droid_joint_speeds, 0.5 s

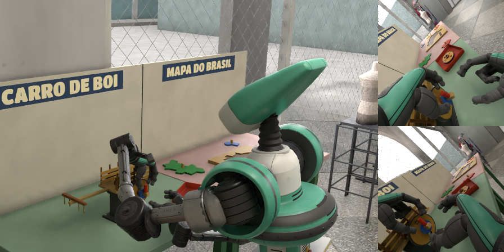R joints 15 5 -53 104 -87 -102 160, 465 -101 107, 98 -20 -2, -20 -97 10, 60, tips 15 9 124, 24 84 125, 6 84 125, -10 40 66, -21 39 59. L joints 72 9 -50 76 79 -78 -45, 530 -105 145, 9 -13 -99, 10 99 -12, 40, tips 15 -20 125, 24 -75 125, 6 -75 125, -10 -40 65, -21 -39 58. Torso joints 229. Camera -372 1251 817, 46 -85 -27, -87 -49 4

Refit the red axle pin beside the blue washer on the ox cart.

[0.00, 0.00, 0.00, 0.00, 0.00, 0.00, 0.00, 0.37, 0.000, 0.000, 0.000, 0.000, 0.000, 0.000, 0.000, 0.000, 0.000, 0.000, 0.000, 0.000, 0.000, 0.000, 0.000, 0.16, 0.02, 0.03, 0.15, 0.08, -0.12, 0.22, 0.58, 0.000, 0.000, 0.000, 0.000, 0.000, 0.000, 0.000, 0.000, 0.000, 0.000, 0.000, 0.000, 0.000, 0.000, 0.003, -0.001]
